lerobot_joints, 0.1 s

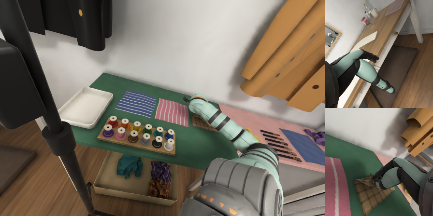R joints -24 60 42 109 57 -119 140, 256 -722 61, 2 -32 -95, -35 -89 29, 0, tips 12 30 103, 18 39 104, 3 37 105. L joints 90 63 -56 94 87 -97 90, 666 220 168, 0 0 -100, -99 -16 0, 81, tips 13 10 103, 18 -89 104, 3 -89 105. Torso joints 112. Base. Head -55 30. Camera 210 -76 500, 31 -71 -63, -78 -57 26
{"right_j1.pos": -24.4, "right_j2.pos": 59.6, "right_j3.pos": 41.5, "right_j4.pos": 108.8, "right_j5.pos": 56.7, "right_j6.pos": -118.9, "right_j7.pos": 139.6, "right_grip.pos": 0, "right_thumb_x.pos": 12.1, "right_thumb_y.pos": 30.3, "right_thumb_z.pos": 103.4, "right_index_x.pos": 17.6, "right_index_y.pos": 38.6, "right_index_z.pos": 104.2, "right_middle_x.pos": 3.0, "right_middle_y.pos": 36.7, "right_middle_z.pos": 104.5, "left_j1.pos": 90.1, "left_j2.pos": 62.9, "left_j3.pos": -55.7, "left_j4.pos": 94.4, "left_j5.pos": 87.3, "left_j6.pos": -96.9, "left_j7.pos": 89.9, "left_grip.pos": 100, "left_thumb_x.pos": 12.7, "left_thumb_y.pos": 10.3, "left_thumb_z.pos": 103.3, "left_index_x.pos": 17.8, "left_index_y.pos": -89.0, "left_index_z.pos": 104.3, "left_middle_x.pos": 3.4, "left_middle_y.pos": -89.5, "left_middle_z.pos": 105.3, "t1.pos": 112.2, "forward.pos": 0.0, "left.pos": 0.0, "turn_left.pos": 0.0, "pan.pos": -55.1, "tilt.pos": 29.9}

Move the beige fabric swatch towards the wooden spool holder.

{"right_j1.pos": -24.3, "right_j2.pos": 57.7, "right_j3.pos": 38.7, "right_j4.pos": 112.4, "right_j5.pos": 53.1, "right_j6.pos": -121.0, "right_j7.pos": 143.8, "right_grip.pos": 0, "right_thumb_x.pos": 16.4, "right_thumb_y.pos": 56.8, "right_thumb_z.pos": 90.5, "right_index_x.pos": 15.5, "right_index_y.pos": 22.4, "right_index_z.pos": 95.4, "right_middle_x.pos": 5.1, "right_middle_y.pos": 28.2, "right_middle_z.pos": 99.1, "left_j1.pos": 90.1, "left_j2.pos": 62.9, "left_j3.pos": -55.7, "left_j4.pos": 94.4, "left_j5.pos": 87.3, "left_j6.pos": -96.9, "left_j7.pos": 89.9, "left_grip.pos": 100, "left_thumb_x.pos": 12.7, "left_thumb_y.pos": 10.3, "left_thumb_z.pos": 103.3, "left_index_x.pos": 17.8, "left_index_y.pos": -89.0, "left_index_z.pos": 104.3, "left_middle_x.pos": 3.4, "left_middle_y.pos": -89.5, "left_middle_z.pos": 105.3, "t1.pos": 112.1, "forward.pos": 0.0, "left.pos": -0.1, "turn_left.pos": 0.0, "pan.pos": -55.0, "tilt.pos": 29.9}
